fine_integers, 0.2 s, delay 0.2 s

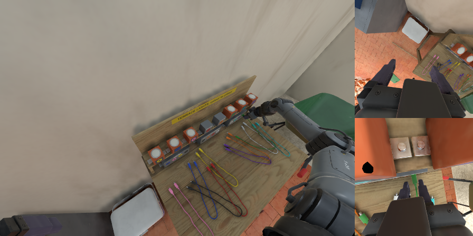R 373 -814 69, 39 -24 -89, -5 -97 24, 25. L 321 210 478, 0 0 -100, 38 -92 0, 94. Base. Camera 221 -44 779, 50 -36 -79, -58 -81 0
37314,-81357,6929,28348,-47,5784,2549,32088,21020,47794,30776,6112,59,9400,0,0,0

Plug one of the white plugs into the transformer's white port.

34416,-77260,8384,29262,-3279,5997,2549,32070,21004,47798,30780,6114,63,9400,16,-6,6
